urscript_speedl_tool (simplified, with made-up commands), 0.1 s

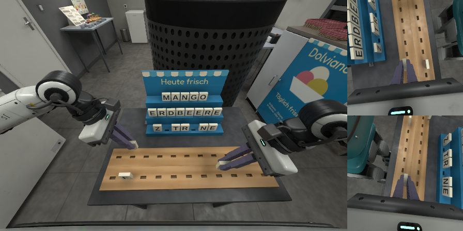R 168 395 138, -45 89 0, -2 -1 100, 11. L -158 390 210, 31 95 1, 2 0 -100, 11. Base. Head 0 48. Camera 1353, 0 74 67, 100 0 0

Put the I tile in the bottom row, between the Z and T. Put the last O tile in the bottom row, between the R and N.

right: speedl(in_tool([0.095, 0.190, -0.007, 0.00, 0.00, 0.00]), a=5)
right: rq_move(255)
left: speedl(in_tool([0.200, -0.119, 0.032, 0.00, 0.00, 0.00]), a=5)
left: rq_move(255)
set_base([0.000, 0.000, 0.00])
set_head([0.00, 0.00])
